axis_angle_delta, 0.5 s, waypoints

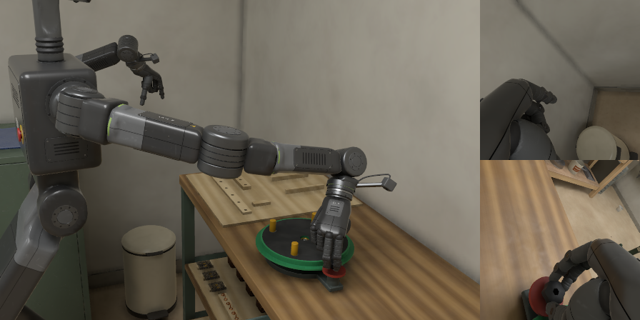R 467 -568 72, 0 1 -100, -78 -62 0, 20, tips 14 30 124, 25 65 125, 6 64 125, -11 43 56, -22 42 51. L 398 436 222, 0 0 -100, -84 -54 0, 72, tips 15 12 123, 16 -106 124, 6 -44 74, -10 -40 66, -21 -39 59. Base. Camera -197 -1320 668, 45 82 -35, 88 -48 3

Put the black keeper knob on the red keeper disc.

right position: 0.2 -0.2 -0.4; rotation: -0.03 0.11 -0.99 2.7; gripper: 2.8; thumb: 0.1 -0.6 0.0; index: 0.0 0.6 0.0; middle: -0.1 0.5 0.0; ring: 0.0 0.0 0.1; little: 0.1 -0.1 0.0
left position: 0.1 0.0 0.0; rotation: -0.57 0.82 -0.09 0.1; thumb: 0.0 0.0 0.1; index: -0.1 -0.1 0.0; middle: 0.0 0.0 0.0; ring: 0.0 0.0 0.0; little: 0.0 0.0 0.0
base: 0.1 -0.1 0.0
